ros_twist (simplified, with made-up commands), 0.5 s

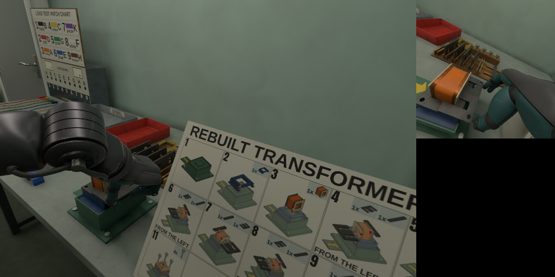R 651 -250 85, 0 24 -97, 99 -12 -3, 60, tips 15 10 122, 24 85 123, 7 86 123, -9 31 79, -18 32 70. Base. Camera 416 -563 402, 79 45 -42, 53 -84 8

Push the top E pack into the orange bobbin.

twist: {linear: {x: 0.000, y: 0.031, z: 0.003}, angular: {x: 0.00, y: 0.00, z: 0.00}}
gripper: {position: 0.026}
thumb: {thumb_x: 0.003, thumb_y: 0.044, thumb_z: -0.007}
index: {index_x: -0.002, index_y: -0.024, index_z: 0.000}
middle: {middle_x: -0.001, middle_y: -0.027, middle_z: -0.004}
ring: {ring_x: 0.002, ring_y: 0.000, ring_z: -0.005}
little: {little_x: 0.002, little_y: -0.002, little_z: -0.008}
cmd_vel: {linear: {x: 0.000, y: 0.000}, angular: {z: 0.000}}
